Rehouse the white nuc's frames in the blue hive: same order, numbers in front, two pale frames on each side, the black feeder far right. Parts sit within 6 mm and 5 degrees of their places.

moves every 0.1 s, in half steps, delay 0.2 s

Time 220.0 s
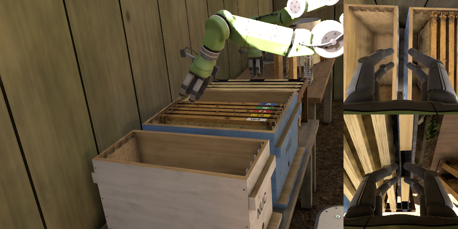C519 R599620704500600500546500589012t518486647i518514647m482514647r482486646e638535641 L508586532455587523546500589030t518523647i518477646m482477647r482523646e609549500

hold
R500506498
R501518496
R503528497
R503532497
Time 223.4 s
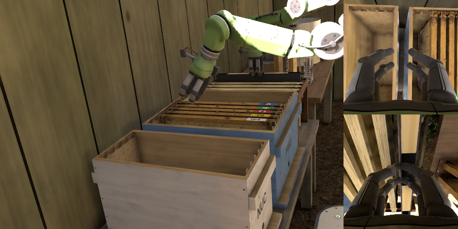C519 R599620703500600500546500589000t518495646i518507646m482507646r482494646e638535640 L508587532455587523546500589030t518523647i518477646m482477647r482523646e609550500

R500482498
R500462498e503504495 Le498498502
R503442497e506500491
R503416497t500527483i500462472r500537473 Le498504502
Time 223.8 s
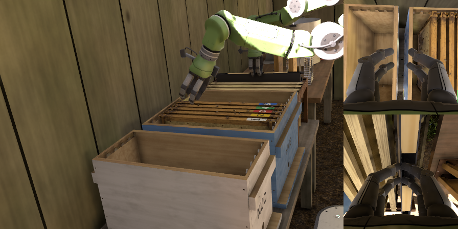C519 R599619704500600500546500589000t518495646i518507646m482507646r482494646e638535640 L508587532455587523546500589030t518523647i518477646m482477647r482523646e609550500

R501398496
R501388496
R500384498
R502382498
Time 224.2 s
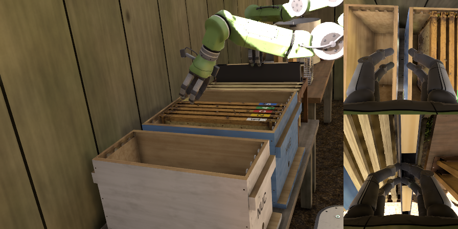C519 R599604703500600500546500589000t518494646i518507646m482507646r482494646e640533638 L508587532455587523546500589030t518523647i518477646m482477647r482523646e609550500

R502384498
R501386496
R499388496
R497400493e493450505
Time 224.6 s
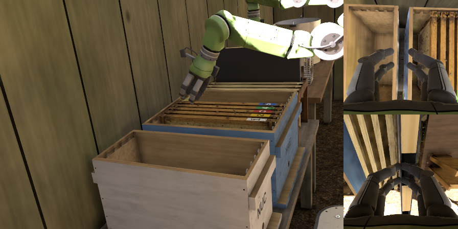C519 R599582704500600500546500589000t518495646i518507646m482507646r482494646e640523638 L508587532455587523546500589030t518523647i518477646m482477647r482523646e609550500

R497420487e493470505
R492448480e492486498
R488468473e493492492
R482486461e494498482
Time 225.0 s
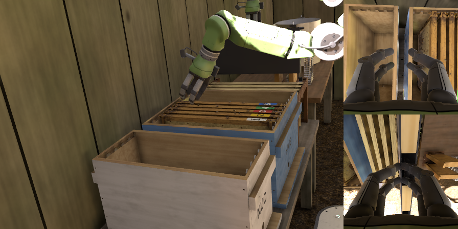C519 R598563703500600500546500589000t518495646i518507646m482507646r482494646e639514638 L508587532455587523546500589030t518523647i518477646m482477647r482523646e609551500

R476492450e494500470 Le498498502
R470494434
R465496425
R459496415
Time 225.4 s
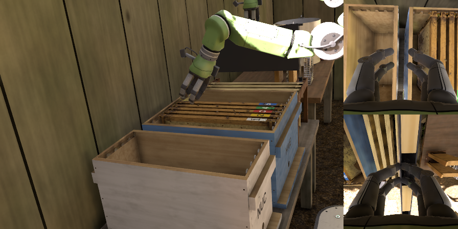C519 R595559696500600500546500589000t518495646i518507646m482507646r482494646e638514634 L508587532455587523546500589030t518523647i518477646m482477647r482523646e609550500

R455496408
R452494403
R450494401e488508450
R451496399i500462470m500462471e485516456 Le496504501
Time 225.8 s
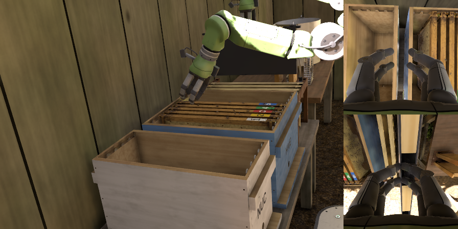C519 R586559679500600500546500589000t518495646i518507646m482507646r482494646e637515624 L508587532455587523546500589030t518523647i518477646m482477647r482523646e609550500

R451496399e486510454
R450494401e485500458
R452496401e484500462
R453496406e483504466
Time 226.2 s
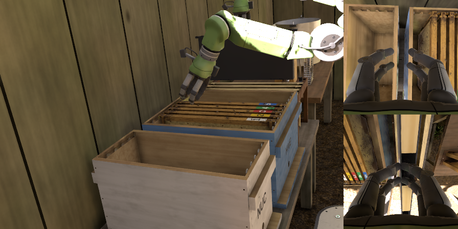C519 R576559659500600500546500589000t518494646i518507646m482507646r482494646e635517613 L507586532455587523545500589030t518523647i518477646m482477647r482523646e609551500

R458496413e482502469
R461494424
R468496433
R475496447
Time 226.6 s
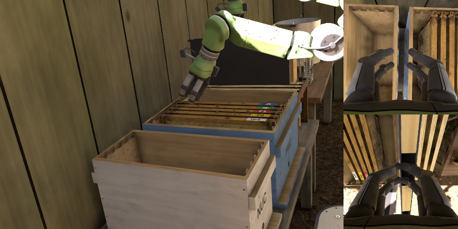C519 R566559640500600500546500589000t518494646i518507646m482507646r482494646e632518605 L507587532455587523545500589030t518523647i518477646m482477647r482523646e609551500

R482498459500498502500
R488506471
R493518478
R497542487
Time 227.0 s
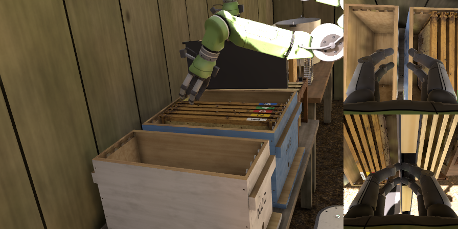C519 R560559629500600500545500589000t518495646i518507646m482506646r482494646e630516601 L507587532455587523546500589030t518523647i518477646m482477647r482523646e609551500

R499566494
R502588498
R502600498
R504606501
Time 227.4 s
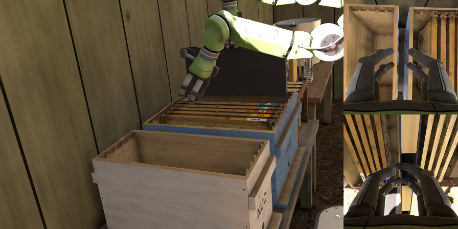C519 R559568626500600500545500589000t518494646i518507646m482507646r482494646e630522600 L507587532455587523546500589030t518523647i518477646m482477647r482523646e609551500

R504608501
R505608503
R505606505
R505596505
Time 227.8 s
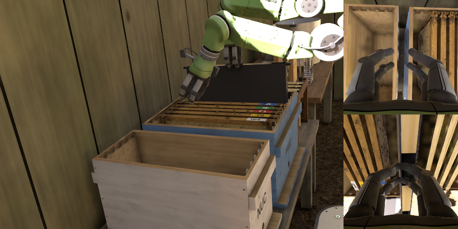C519 R559590626500600500545500589000t518494646i518507646m482506646r482494646e631533599 L507587532455587523546500589030t518523647i518477646m482477647r482523646e609551500

R503586503t500526484r500536474
R504566501
R502546500
R502532500
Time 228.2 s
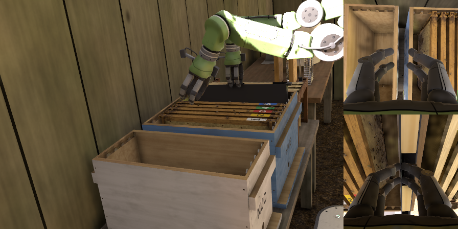C519 R559611627500600500545500589000t518494646i518507646m482506646r482494646e631541600 L507587532455587523546500589030t518523647i518477646m482477647r482523646e609551500

R502526498
R502518498
R502510500
hold
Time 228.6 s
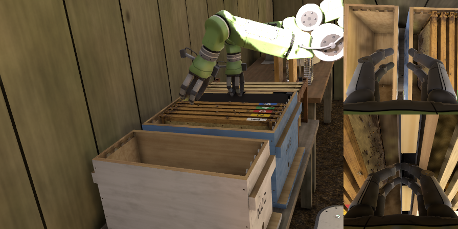C519 R559620627500600500545500589000t518494646i518507646m482506646r482494646e631544600 L508587532455587523546500589030t518523647i518477646m482477647r482523646e609551500

Re496508501
hold
R502498498
R502500498t500520489i500469480m500470481r500529482
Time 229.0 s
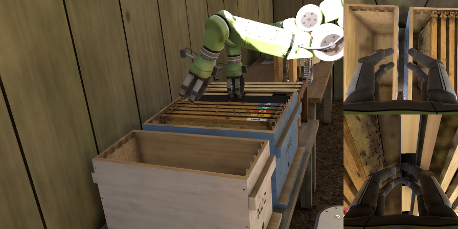C519 R559621627500600500545500589000t518494646i518506646m482506646r482494646e631545600 L508587532455587523546500589030t518523647i518477646m482477647r482523646e609551500

Rt500507497i500488495m500489495r500511495
R502498498t500499500i500501500m500501500r500499500
R502496498t500499500
R502492498t500499500i500501500m500501500r500499500
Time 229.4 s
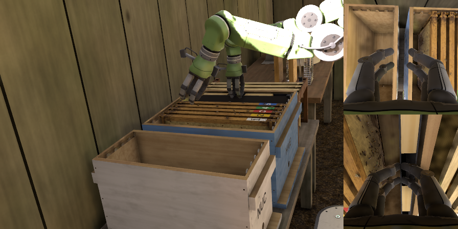C519 R559621627499600500545500589000t518494646i518507646m482507646r482494646e631545600 L508587532455587523546500589030t518523647i518477646m482477647r482523646e609551500

R502486498t500498499i500501499m500501499r500499499
R502478498t500494499i500505499m500505499r500494499
R502466500t500489500i500512500m500512500r500489500
R504454501t500490501i500510501m500510501r500489501
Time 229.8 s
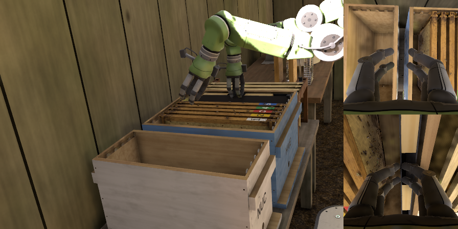C519 R559620627500600500545500589002t518491646i518510646m482510646r482492646e631545600 L507587532456587523546500589030t518523647i518477646m482477647r482523646e609551500

R508434510
R514420521e507478508
R523428534503500505500e519490506
R530446541506500511500
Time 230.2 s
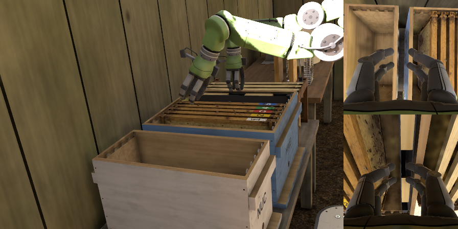C519 R560611627499600500545500589023t518480647i518520647m482519646r482481646e632542600 L507587532455587523546500589030t518523647i518477646m482477647r482523646e609551500

R532466542510500521500
R530476541514502528500
R536484549516502530500
R542486558517500533500
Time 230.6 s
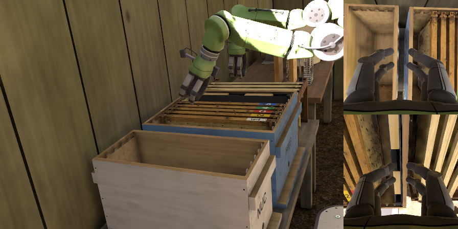C519 R564599635491600504545501589024t518480647i518520647m482520646r482480646e640542600 L507587532456587523546500589030t518523647i518477646m482477647r482523646e609551500

R545488567517500533500
R546490570517500533500
R546494572518500531500
R546500572515502526500
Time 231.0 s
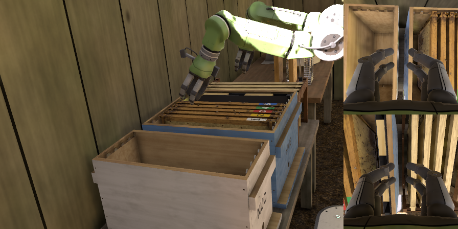C519 R571596647469594515545501589024t518480647i518520647m482520646r482480646e655549596 L508587532456587523546500589030t518523647i518477646m482477647r482523646e609551500

R541504575503502505500
R539508576492500482500
R532510577486500470500
R532514577483500466500
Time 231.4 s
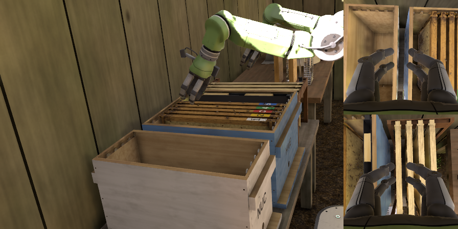C519 R580596662455587522546501589024t518480647i518520647m482520646r482480646e662553595 L508587532455587523546500589030t518523647i518477646m482477647r482523646e609551500

R535518575483500466500
R534518571485500466500
R528518559485500468500
R520516547485500468500
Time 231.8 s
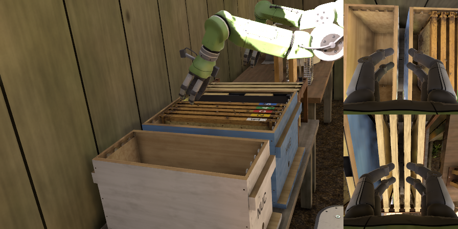C519 R587599678476596511545501589024t518480647i518520647m482520646r482480646e651545611 L507587532456587523546500589030t518523647i518477646m482477647r482523646e609551500

R519532543489500475500
R521550546495500485500
R517564534497500493500
R512566521
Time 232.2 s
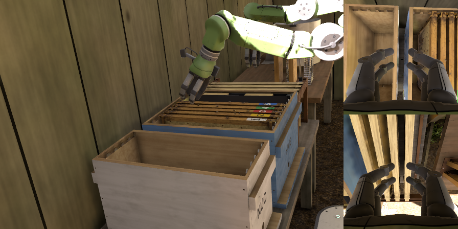C519 R592604689497600501545501589024t518480647i518520647m482520646r482480647e641537627 L508587532455587523546500589030t518523647i518477646m482477647r482523646e609551500

R505554505e496522509 Le498498502
R502534500
R498514498
hold
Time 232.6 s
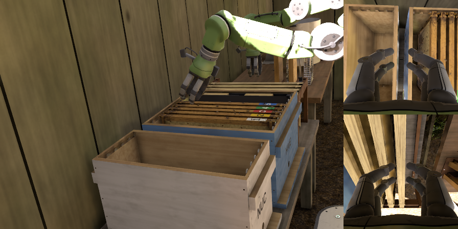C519 R595617694501600499545501589024t518480647i518520647m482520646r482480647e638538634 L508586532455587523546500589030t518523647i518477646m482477647r482523646e609551500

hold
hold
R502506498
R502516498
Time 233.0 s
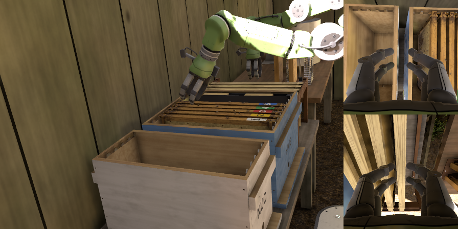C519 R594620694500600499545500589024t518480647i518520647m482520646r482480647e638539633 L508587532455587523546500589030t518523647i518477646m482477647r482523646e609550500

R502526498
R500530498502502500500
R500528498
R500520498
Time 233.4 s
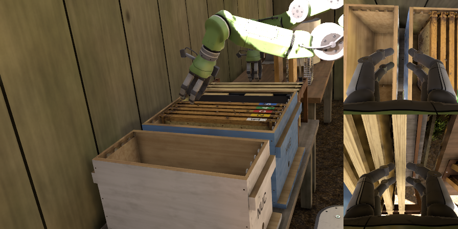C519 R595624695500600499545500589024t518480647i518520647m482520646r482480647e638540634 L508587532455587523546500589030t518523647i518477646m482477647r482523646e609551500

R502510498
hold
hold
hold
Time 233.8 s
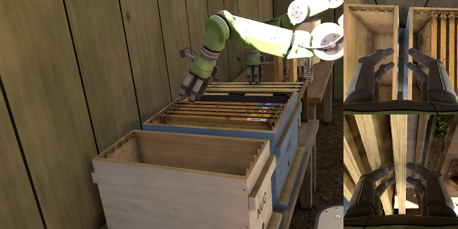C519 R595628695500600500546500589025t518479647i518520647m482520647r482479647e637541635 L508587532455587523546500589030t518523647i518477646m482477647r482523646e609551500

Ri500495500m500495500r500505500
hold
Ri500498500m500499500r500500499
R500498498t500512496i500485494m500485494r500516494
Rt500523490i500470484m500470484r500532484
Rt500530484i500460475m500460475r500542475
Rt500527486i500463478m500464479r500538478
Rm500466479
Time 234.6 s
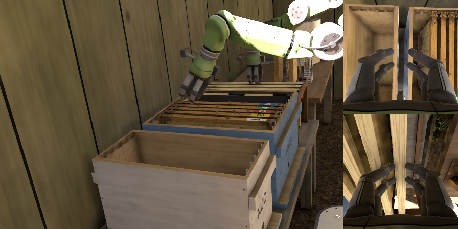C519 R594627695500600500546500589019t518482646i518516646m482516645r482482646e637541635 L508587532455587523546500589030t518523647i518477646m482477647r482523646e609551500

Rt500523487i500465478m500465478r500537477
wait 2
R502496498
R502488498
R500474498
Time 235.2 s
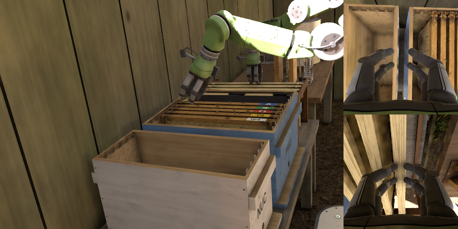C519 R594627695500600500546500589011t518487644i518514645m482514645r482484645e637540635 L508587532455587523546500589030t518523647i518477646m482477647r482523646e609551500

R500460498
R500462498
R500470498
R500482498
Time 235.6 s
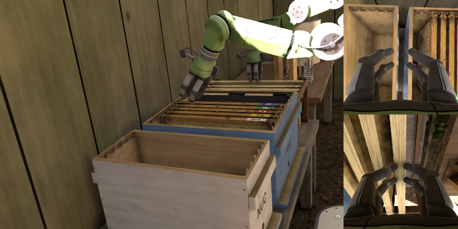C519 R594623695500600500546500589011t518487644i518514645m482514645r482484645e638540634 L508587532455587523546500589030t518523647i518477646m482477647r482523646e609551500

hold
hold
hold
R501490496
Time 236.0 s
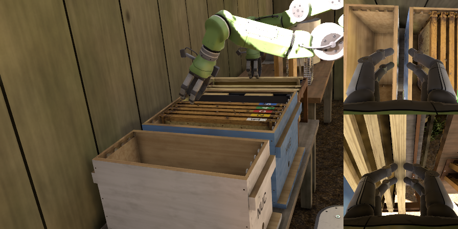C519 R594620695500600500546500589011t518487644i518514645m482514645r482484645e638539633 L508587532455587523546500589030t518523647i518477646m482477647r482523646e609551500

R501482496
R501462496
R502440498
R502414498
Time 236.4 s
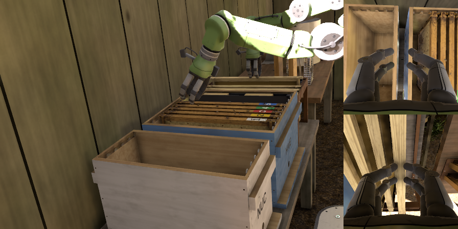C519 R594619695500600500546500589011t518487644i518514645m482514645r482484645e638539633 L508587532455587523546500589030t518523647i518477646m482477647r482523646e609551500

R502398498
R500384498e500462500
R500382498
R500382498
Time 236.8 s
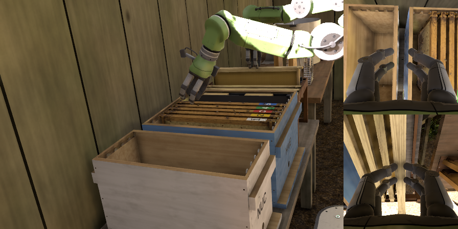C519 R594604695500600501546500589011t518487644i518514645m482514645r482484645e640534631 L508587532455587523546500589030t518523647i518477646m482477647r482523646e609551500

R503382497
R503380497
R501382496
R499392496e492442507
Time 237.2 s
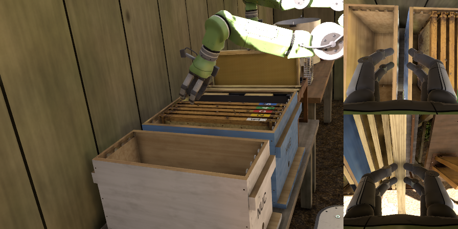C519 R594580695500600501546499589011t518487644i518514645m482514645r482484645e640525631 L508587532455587523546500589030t518523647i518477646m482477647r482523646e609550500

R498410489e490460506
R494436482e492476500
R486460472e492484492
R479482456e493492478 Le498500502
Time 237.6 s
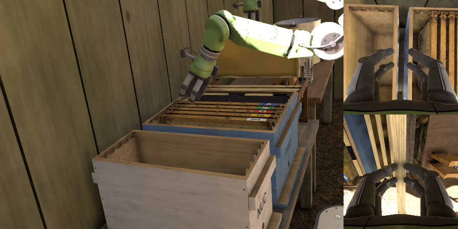C519 R594560694500600501546500589011t518487644i518514645m482514645r482484645e639514632 L508587532455587523546500589030t518523647i518477646m482477647r482523646e609550500

R474492441
R465496425
R459494415e491506455
R453496406e488510452
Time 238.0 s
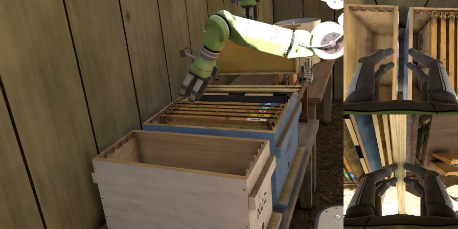C519 R590555686500600501546500589011t518487644i518514645m482514645r482484645e638512628 L508587532455587523546500589030t518523647i518477646m482477647r482523646e609550500

R452498401e488508452
R449496399e486506452
R449496399e485506456
R449496397e483504455
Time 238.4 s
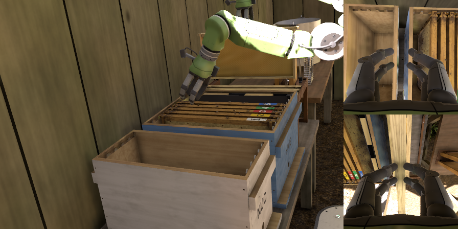C519 R581555668500600501546499589011t518487644i518514645m482514645r482484645e636514618 L508587532455587523545500589030t518523647i518477646m482477647r482523646e609550500

R451496397e484498460
R451498399e481500463
R452496401e477506466 Le498498502
R455498408
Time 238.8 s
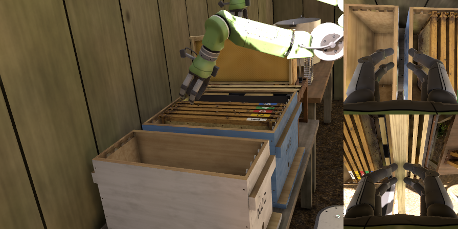C519 R570555647500600501546499589011t518487644i518514645m482514645r482484645e634515608 L507587532455587523546500589030t518523647i518477646m482477647r482523646e609550500

R458496419
R468498433
R475498445
R484508462
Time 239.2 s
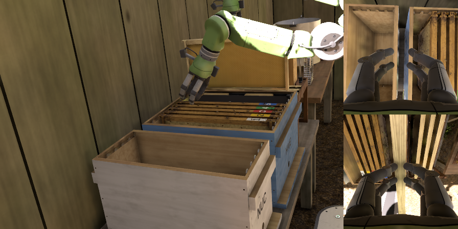C519 R561555628500600501546499589011t518487644i518514645m482514645r482484645e629515601 L507587532455587523546500589030t518523647i518477646m482477647r482523646e609550500

R491518476
R497544487
R499570494
R501594496e509552498 Le498498502
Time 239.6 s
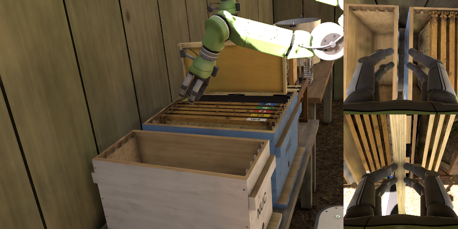C519 R556557620500600500546499589011t518487644i518514645m482514645r482484645e627516598 L507587531455587523546500589030t518523647i518477646m482477647r482523646e609550500

R502602498
R504610501
R505612503
R507612508
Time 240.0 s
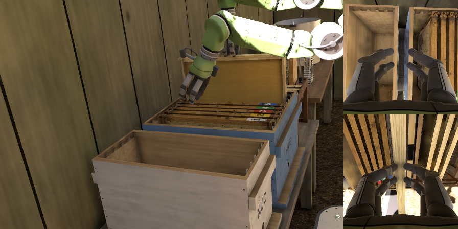C519 R556575619500600500546500589011t518487644i518514645m482514645r482484645e629525597 L507587532455587523546500589030t518523647i518477646m482477647r482523646e609550500

R508608512
R508602510
R507592508
R505572505
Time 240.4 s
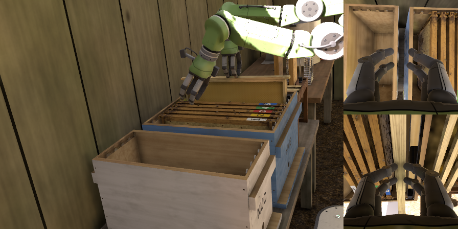C519 R556598620501600500546500589011t518487644i518514645m482514645r482484645e630536597 L507587532455587523546500589030t518523647i518477646m482477647r482523646e609550500

R503552503
R502536500
R502528498
R502518500
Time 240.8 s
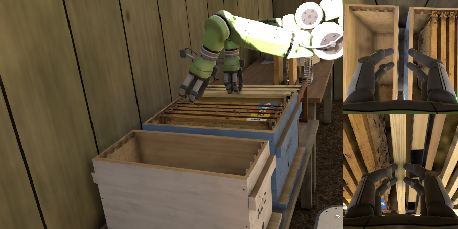C519 R557614621500600500546500589011t518487644i518514645m482514645r482484645e630542598 L507587532455587523546500589030t518523647i518477646m482477647r482523646e609550500

R502512498
hold
hold
R502504498t500522488m500465478r500537478
